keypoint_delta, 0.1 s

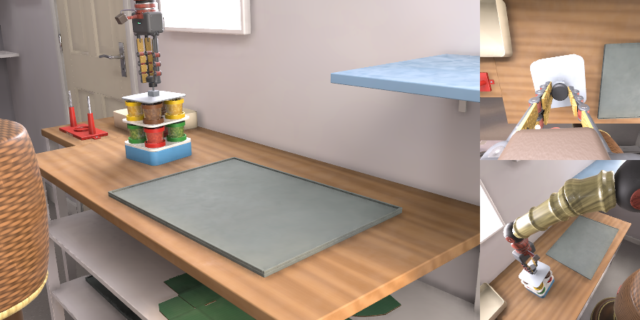R -263 216 1589, 0 100 0, 65 0 -76, 35. Base. Camera 1259, -1 29 96, 100 4 0

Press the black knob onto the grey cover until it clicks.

R500506499523500475478500528 B500500500
